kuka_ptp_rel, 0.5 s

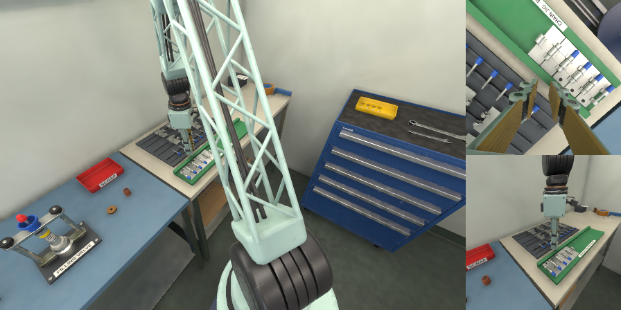R joints 28 37 117 -1 26 -63, 619 -323 66, -1 -1 -100, -58 81 0, 26. Torso joints 153. Camera 27 143 726, 42 -58 -70, -81 -58 0

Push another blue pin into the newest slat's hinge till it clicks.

PTP_REL {A1 -3.29, A2 1.70, A3 -3.18, A4 0.10, A5 1.55, A6 33.62}
